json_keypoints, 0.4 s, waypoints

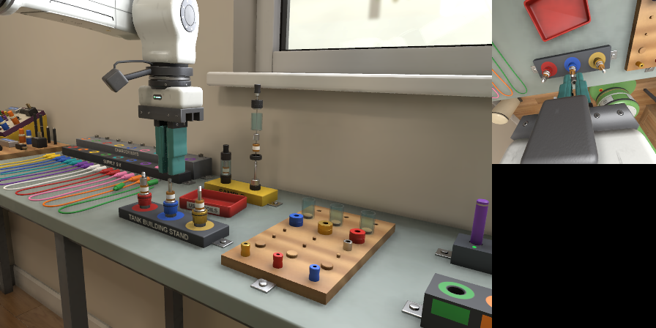R 653 394 103, -1 0 -100, 7 -100 0, 11. Base. Camera 277 -80 246, 74 63 -23, 65 -76 2
{"arm": {"points": [654.1, 394.5, 223.4, 652.0, 409.8, 103.4, 654.3, 378.8, 103.4]}, "base": [0.0, 0.0, 0.000]}

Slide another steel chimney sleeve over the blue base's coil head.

{"arm": {"points": [652.1, 397.8, 220.1, 650.1, 412.1, 100.1, 652.1, 383.9, 100.1]}, "base": [0.1, -0.2, 0.000]}
